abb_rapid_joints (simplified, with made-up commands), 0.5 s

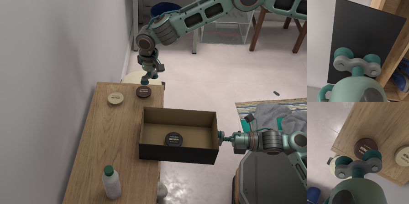R joints 109 -8 17 52 24 -55 28, 701 -119 635, -1 0 -100, 57 82 0, 40. L joints -7 6 118 115 -69 1 -107, 430 70 590, 99 14 2, 2 0 -100, 0. Torso joints 399. Camera 513 673 1419, 14 -65 -75, -98 -21 0
T_ROB_R: MoveAbsJ [109.0,-7.6,17.3,52.5,23.9,-54.7,28.1], v10, fine, tool0;
T_ROB_R: g_MoveTo 40.0;
T_ROB_L: MoveAbsJ [-7.4,5.8,118.1,115.1,-69.2,0.6,-106.7], v10, fine, tool0;
T_ROB_L: g_MoveTo 0.0;
Set_torso [399.3];

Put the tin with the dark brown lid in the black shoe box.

T_ROB_R: MoveAbsJ [101.0,-7.4,14.2,44.3,21.8,-54.8,27.0], v150, fine, tool0;
